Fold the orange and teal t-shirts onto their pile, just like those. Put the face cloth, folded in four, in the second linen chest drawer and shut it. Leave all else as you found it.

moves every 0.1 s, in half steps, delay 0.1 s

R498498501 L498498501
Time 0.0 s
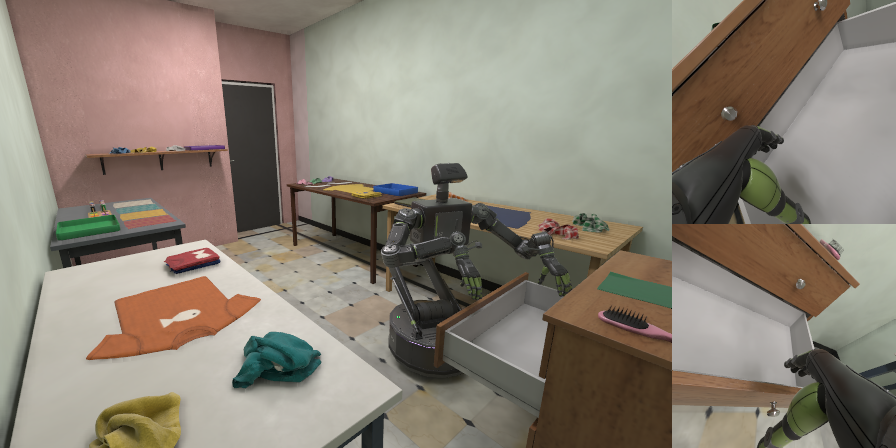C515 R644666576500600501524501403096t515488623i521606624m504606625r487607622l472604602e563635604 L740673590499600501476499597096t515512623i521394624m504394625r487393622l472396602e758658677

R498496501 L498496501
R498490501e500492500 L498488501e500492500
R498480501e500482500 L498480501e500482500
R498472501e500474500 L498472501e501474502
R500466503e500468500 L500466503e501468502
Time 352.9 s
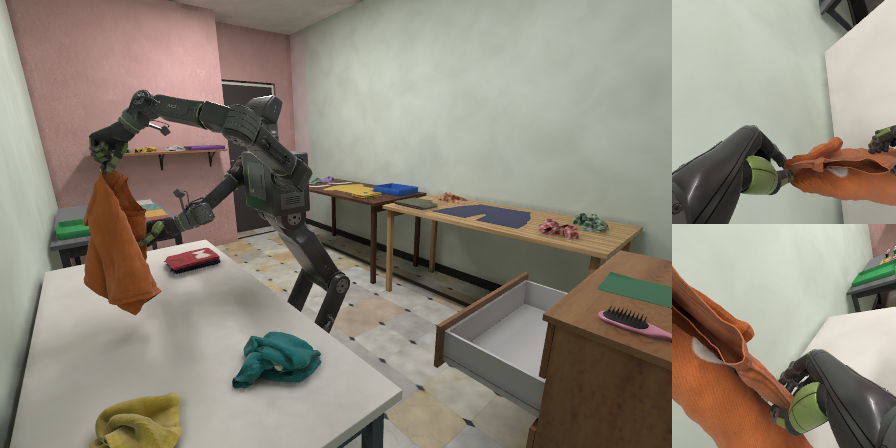C515 R342580496456541420413500549021t515526624i521563625m504563625r487561622l472567609e352579587 L337522486489588454598500478000t515459625i516444627m506455563r490457556l478458551e438492486

Ri500495500m500495500r500494500l501494500
Ri500495500m500495500r500494500l501494500
Ri500495500m500495500r500495500l500494500
Ri500494500m500495500r500494500l500494500
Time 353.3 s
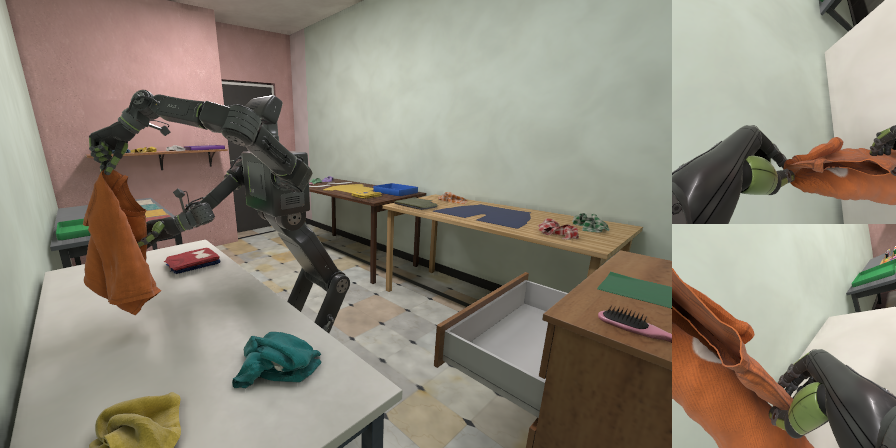C515 R342580496456541420413500549017t515523624i521556626m504556625r487553622l473558610e352579587 L337522486489588454598500478000t515459625i516444627m506455563r490457556l478458551e438492486

Ri500494499m500495500r500495500l500494500
Ri500494499m500495500l500494500
Ri500495499m500495500
Rt501517497i499493497m500497498
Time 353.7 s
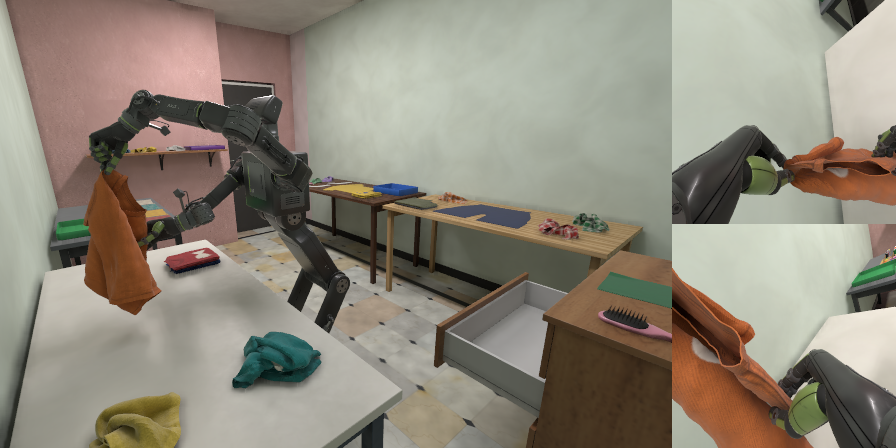C515 R342580496456541420413500549011t515523624i521549625m504549625r487547622l472551610e352579587 L337522486489588454598500478000t515459625i516444627m506455563r490457556l478458551e438492486

Rt502532491i498486494m501493496
Rt504540483i497483490m501490494
Rt504537483i498482490
Rm501490495
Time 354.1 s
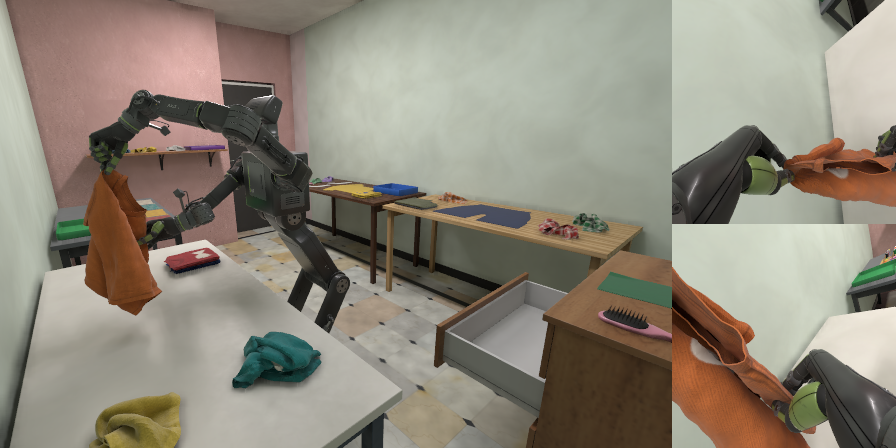C515 R342580496456541420413500549000t516534623i521546624m504546624r487547622l472549610e352579587 L337522486489588454598500478000t515459625i516444627m506455563r490457556l478458551e438492486

hold
Rt504534483
Rt504534483
hold
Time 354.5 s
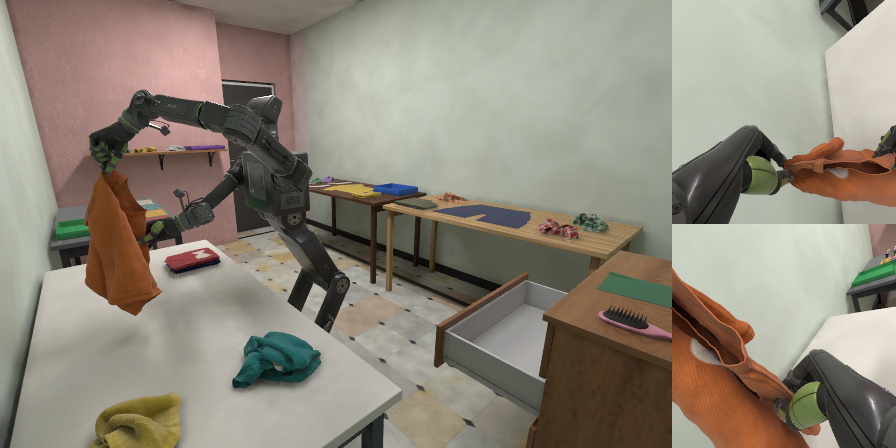C515 R342580496456541420413500549000t516536623i521548625m503544624r487547622l472549610e352579587 L337522486489588454598500478000t515459625i516444627m506455563r490457556l478458551e438492486

Rt504534483
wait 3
R494488509506494505500e480486507 L507494500499504498500
R487480517511490509500e465476516 L512492493499506498500
R481476521514488512500 L516490488498508501500
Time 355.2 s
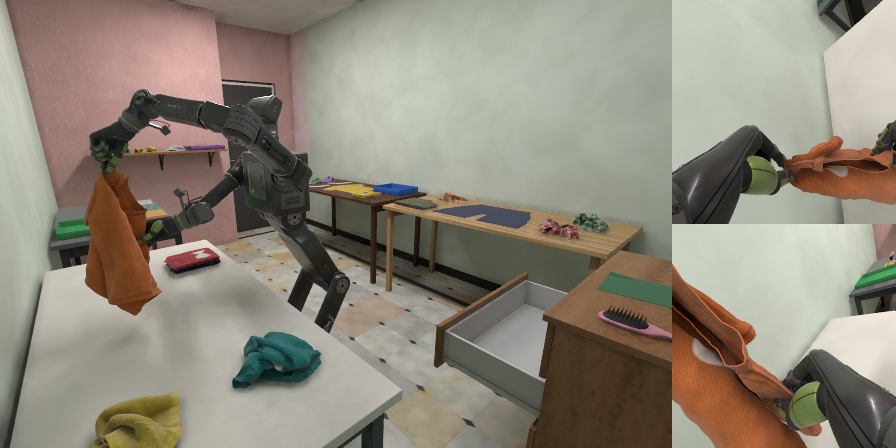C515 R341579497457542420411496546000t516536623i521548625m503544624r487547622l472549610e351578587 L338522485489588454597500476000t515459625i516444627m506455563r490457556l478458551e438493486

R481474521517488513500 L516492488498510501500
R478470521518486514500 L518492487500512500500
R477466522519484516500 L518494484500512500500
R477464522522484516500 L518494484498512501500
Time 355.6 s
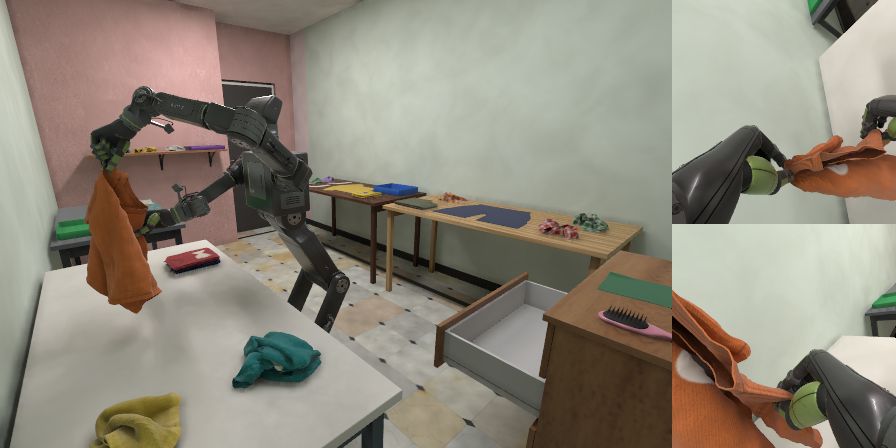C515 R337574501460548422408482536000t515536623i521548625m503544624r487547622l472549610e343573592 L341520482485588455595500469000t515459625i516444627m506455563r490457556l478458551e442494483

R477464522522484516500 L517494485497512500500
R475462523522482516500e458458533 L518496487499512498500
R474460522523482518500e459452532 L518498487500514500500
R473456520524480519500 L518500484498518501500
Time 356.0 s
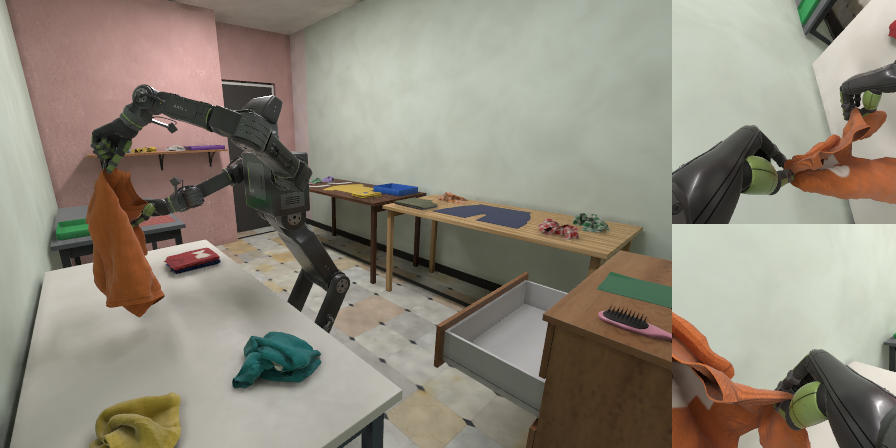C515 R331567505464556425408466519000t515536623i521548625m503544624r487547622l472549610e334566599 L344520478481588456592500460000t515459625i516444627m506455563r490457556l478458551e446497480

R473454517524480519500 L520502483498520501500e518514487
R472452516524480519500 L520506483498520501500
R472452516524480519500 L518508484497518502500
R472452516524480519500 L516512488497518500500
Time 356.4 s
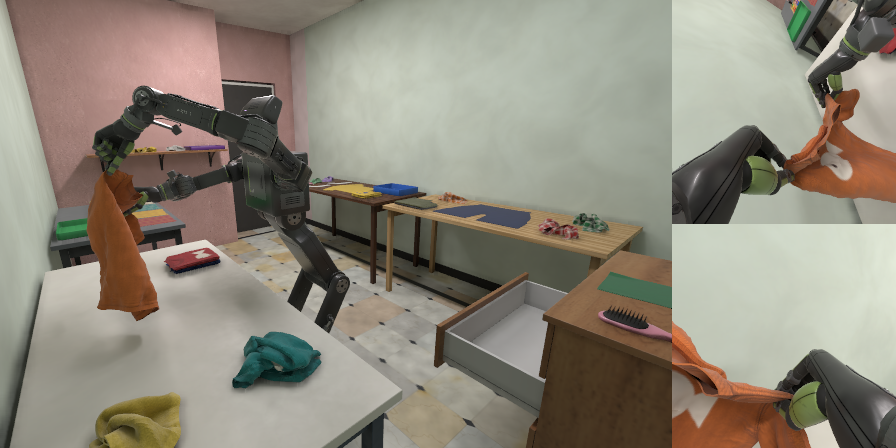C515 R325558508465564431413451498000t515536623i521548625m503544624r487547622l472549610e327555607 L348521474474587458585500447000t515459625i516444627m506455563r490457556l478458551e451501477

R475452513524480519500 L513512491497520500500
R478454511524480519500e482444530 L510512493498520501500
R483456510523482518500 L508512494498518501500
R486458508523482518500 L506512495498516501500i509542475
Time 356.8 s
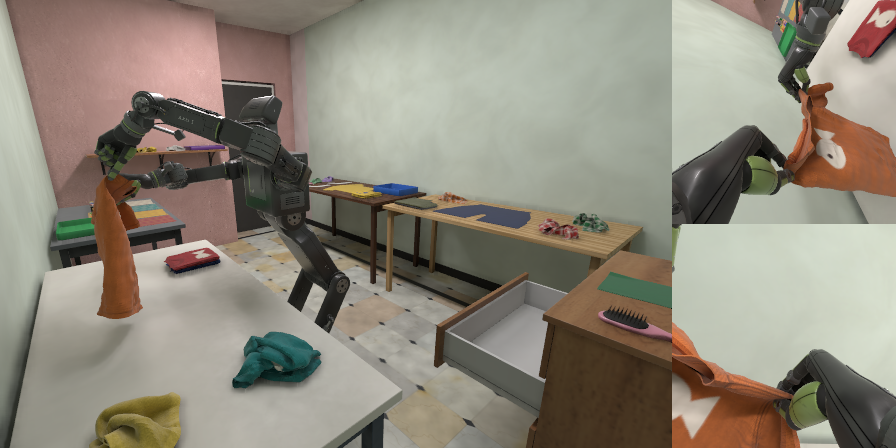C515 R320549511465571439423441475000t515537623i521548625m503544624r487547622l472549610e322545614 L350525471467586461577500436000t515459625i516444627m506455563r490457556l478458551e453506475

R488460507522482516500 L505512496497516502500
R488464507522484516500t505534483 L502514496498516501500
R492466506519484516500 L499514496498514501500
R494468505518486514500 L498514497498512501500
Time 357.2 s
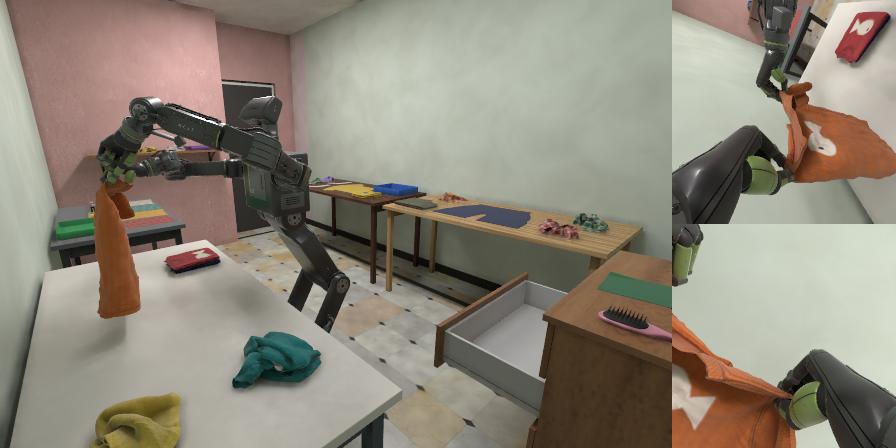C515 R317541512463576446435438456000t515537623i521548625m503544624r487547622l472549610e321536619 L350528470462585464568500427000t515459625i516444627m506455563r490457556l478458551e454510473

R494470505517486513500 L498512497498512501500
R497474502517488513500 L499510498500510503500
R498478504513490511500 L497510500498508501500
R500484503508494507500 L500506500498506501500
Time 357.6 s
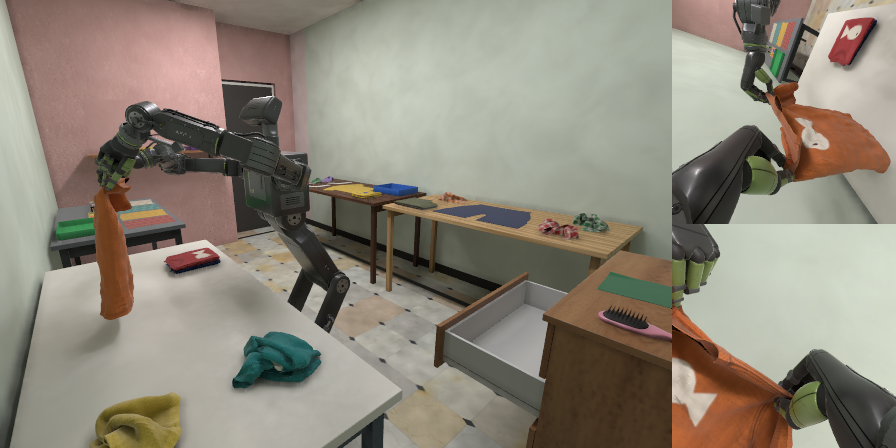C515 R316536512461579453446438442000t515537623i521548625m503545624r487547622l472549610e321529621 L349531469458584466562500422000t515459625i516444627m506455563r490457556l478458551e453513472

hold
hold
hold
hold
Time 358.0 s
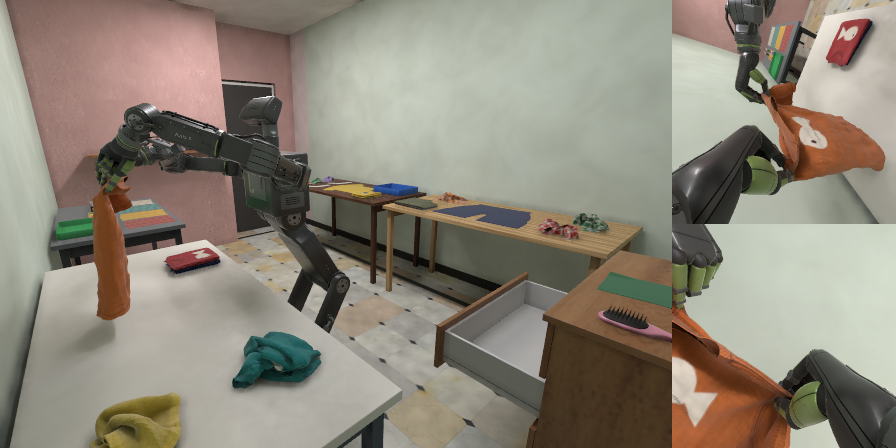C515 R315535512460579454448439440000t515537623i521548625m503545624r487547622l472549610e321528621 L349532468457584467561500420000t515459625i516444627m506455563r490457556l478458551e453514472

hold
hold
L501496504
hold
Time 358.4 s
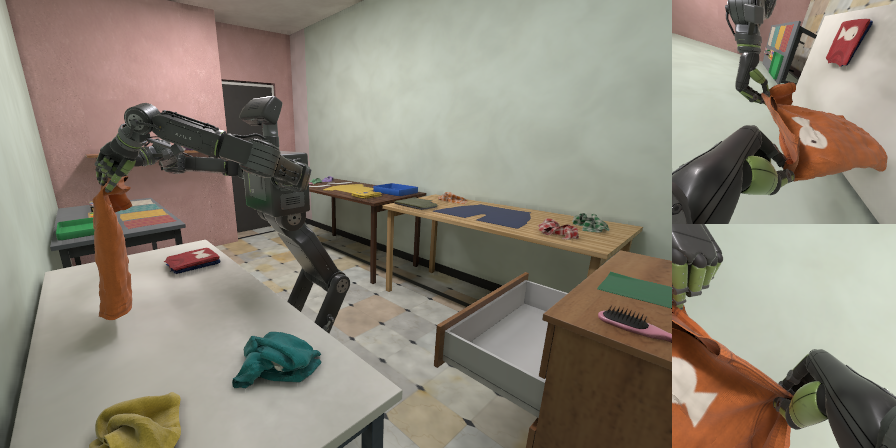C515 R315535512460579453448439440000t515537623i521548625m503545624r487547622l472549610e321528621 L349532468457584467561500421000t515459625i516444627m506455563r490457556l478458551e453514472

hold
hold
hold
hold
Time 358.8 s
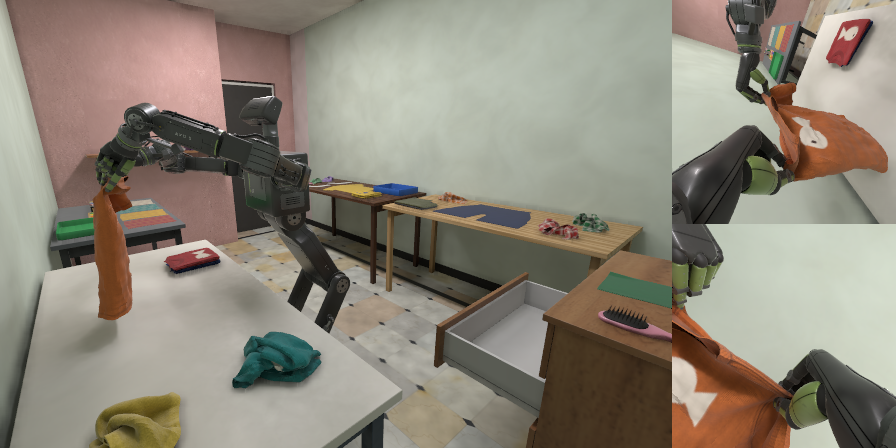C515 R315535512460579453448439440000t515537623i521548625m503545624r487547622l472549610e321528621 L349531469457584467561500421000t515459625i516444627m506455563r490457556l478458551e453514472

hold
hold
hold
hold
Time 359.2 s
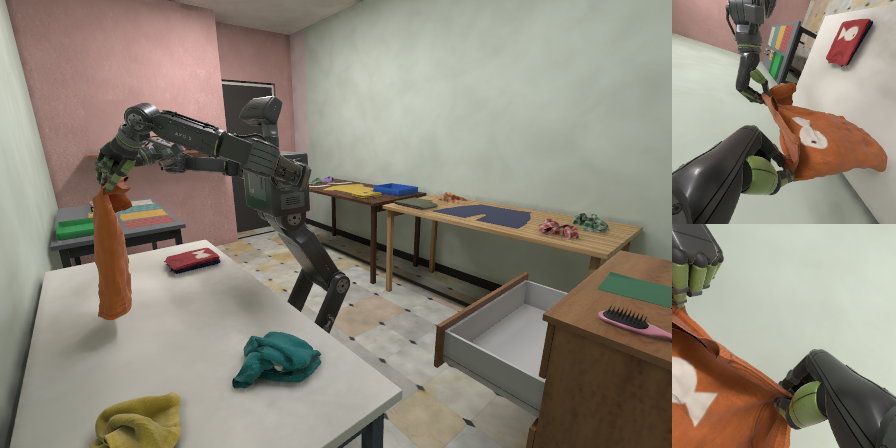C515 R315535512460579453448439440000t515537623i521548625m503545624r487547622l472549610e321528621 L349531469457584467561500421000t515459625i516444627m506455563r490457556l478458551e453514472

hold
hold
hold
hold
hold
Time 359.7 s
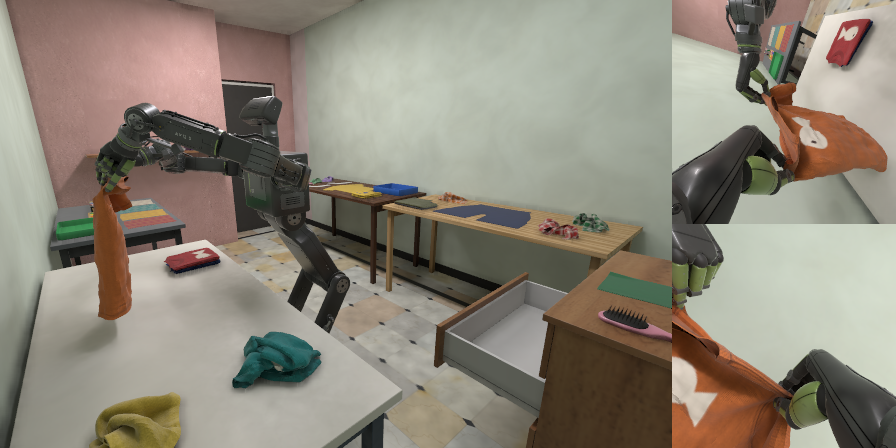C515 R315535512460579453448439440000t515537623i521548625m503545624r487547622l472549610e321528621 L349531468457584467561500421000t515459625i516444627m506455563r490457556l478458551e453514472

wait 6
R489504495498498501500e500500500 L491504494498500501500
R478510487497498502500 L481510487497500502500
R471514484495500504500 L475514483496500505500
R473516483496500505500 L475514483496500505500e481506501
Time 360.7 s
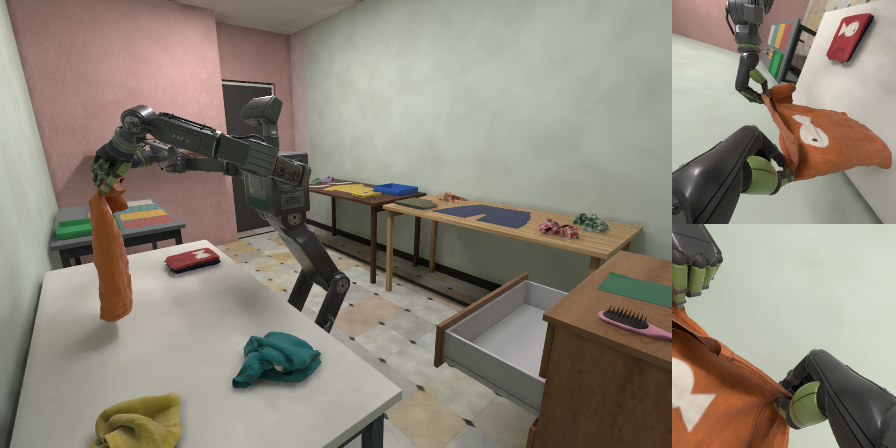C515 R312536510459578452449437441000t515537623i521548625m503545624r487547622l472549610e321528621 L346533466456583466561500421000t515459625i516444627m506455563r490457556l478458551e451514472

R477516485495500506500 L479516485496500505500e484504502
R481518487494500505500 L482516489495500506500
R484520492494500505500 L486520491495500506500
R488520494494500505500 L491520494495500506500
